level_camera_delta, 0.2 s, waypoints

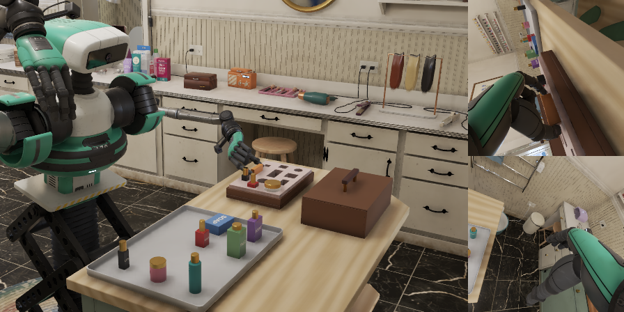R -332 262 1033, 0 100 0, 63 0 -77, 96, tips 15 -12 123, 21 106 124, 4 106 125, -13 107 122, -28 104 102. L 75 629 1721, 76 49 -43, 49 1 87, 43, tips 15 -7 124, 15 -85 126, 6 -45 63, -10 -43 56, -22 -42 51. Base. Camera 691, 0 32 95, 100 -1 0

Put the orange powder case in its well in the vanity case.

R500500500500498500500 L500491500501499501506t500504500i500495500m500502507r501503505l500501503 B500500500
